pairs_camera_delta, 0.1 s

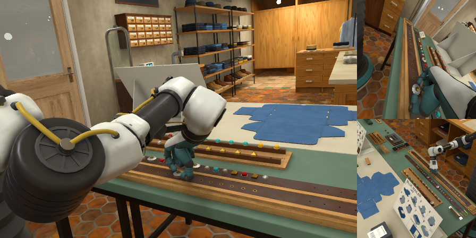R 3 144 689, 8 95 31, -52 -22 82, 16, tips 17 25 107, 17 69 108, 6 43 74, -10 41 66, -22 39 59. Base. Camera 343, -10 -96 -27

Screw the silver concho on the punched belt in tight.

position x=-1 y=-1 z=+1 rotation rx=-0.8 ry=-10.2 rz=-2.3 grip=-6 thumb thumb_x=+0 thumb_y=+4 thumb_z=+0 index index_x=+0 index_y=-5 index_z=+0 middle middle_x=+0 middle_y=+0 middle_z=+0 ring ring_x=+0 ring_y=+0 ring_z=+0 little little_x=+0 little_y=+0 little_z=-1 | base forward=+0 left=+0 turn_left=+0.0
